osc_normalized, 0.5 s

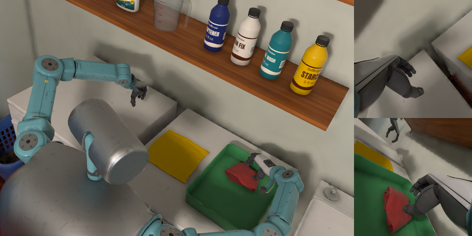R 668 -260 945, 21 31 -93, 53 76 37, 41, tips 15 19 125, 21 75 125, 4 75 125. L 641 317 976, 1 0 -100, -99 -14 -1, 46, tips 15 -17 125, 21 -77 125, 4 -78 125. Base. Camera -306 -416 1982, 65 36 -67, 58 -80 14

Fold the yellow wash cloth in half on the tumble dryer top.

[-0.062, 0.039, 0.235, -0.187, 0.179, -0.490, 0.05, 0.000, 0.000, 0.000, 0.000, 0.006, 0.000, 0.000, 0.000, 0.000, 0.000, 0.000, 0.000, 0.000, 0.000, 0.000, 0.04, 0.000, 0.000, 0.000, 0.000, 0.000, 0.000, 0.000, 0.000, 0.000, 0.000, 0.000, 0.000]
